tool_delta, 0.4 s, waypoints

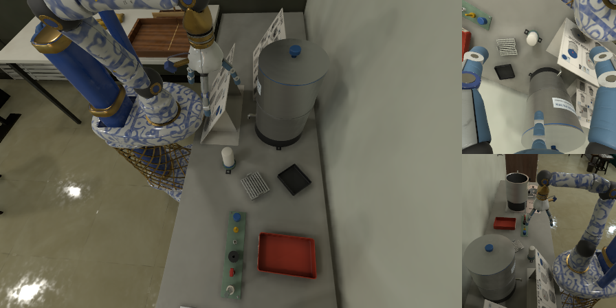R -87 433 457, 0 100 0, 10 0 99, 142, tips 0 -82 147, 71 41 147, -71 41 147. Camera 1593, -6 87 48, 100 7 0

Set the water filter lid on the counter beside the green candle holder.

R500500491
